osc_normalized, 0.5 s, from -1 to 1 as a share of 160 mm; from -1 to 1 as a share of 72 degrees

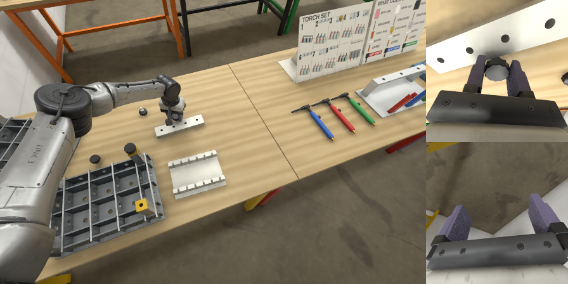R 480 -451 310, 0 0 -100, 0 -100 0, 94. L 625 377 48, 1 0 -100, -23 97 0, 37. Base. Head 23 60. Camera 221 25 708, 46 19 -87, 39 -92 0

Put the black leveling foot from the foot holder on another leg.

[0.000, 0.000, 0.000, 0.000, 0.000, 0.000, -1.00, 0.006, 0.001, 0.637, 0.004, 0.006, 0.000, 1.00, 0.000, 0.000, 0.000, 0.000, 0.000]
